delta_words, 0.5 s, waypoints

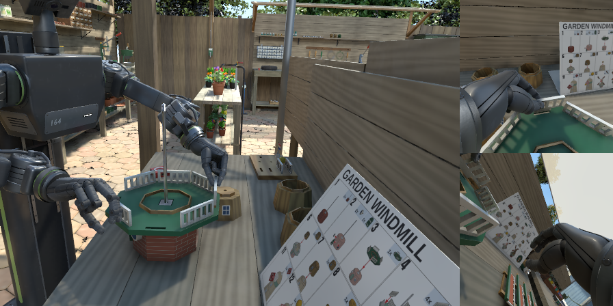R -205 295 493, 58 66 -48, 73 -68 -6, 23, tips 13 22 104, 20 57 106, 6 57 106, -8 34 56, -18 33 50. L -23 298 697, 7 76 -64, -99 -4 -16, 0, tips 12 -33 105, 14 -46 106, 6 -38 53, -9 -36 47, -18 -35 43. Base. Camera 462, 1 31 95, 100 -4 0

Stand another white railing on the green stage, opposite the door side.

R right 0 open 1t500500500i500501500r500500500l501500499 L down 5 open 1t503487496i502513495m500500500r500500500l500500500 B500500500
